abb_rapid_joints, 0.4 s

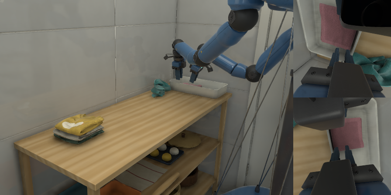R joints -27 28 86 -13 -95 -4, 621 8 91, 40 -5 -91, 43 -87 24, 21. L joints -11 48 53 9 -91 -142, 713 52 92, 14 -19 -97, -42 88 -23, 21. Torso joints 614. Base. Camera -744 1121 526, 83 -47 -31, -49 -87 2
T_ROB_R: MoveAbsJ [-27.5,28.3,86.5,-13.3,-94.5,-4.5], vmax, fine, tool0;
T_ROB_R: g_MoveTo 21.1;
T_ROB_L: MoveAbsJ [-11.4,48.4,52.8,9.2,-91.0,-141.9], vmax, fine, tool0;
T_ROB_L: g_MoveTo 21.3;
Set_torso [613.7];
Set_base [0.0,0.0,0.0];

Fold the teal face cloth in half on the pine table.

T_ROB_R: MoveAbsJ [-28.1,30.6,89.7,-15.5,-100.0,-6.1], vmax, fine, tool0;
T_ROB_L: MoveAbsJ [-10.8,48.6,58.8,11.1,-96.2,-141.1], vmax, fine, tool0;
Set_base [0.0,0.1,0.0];
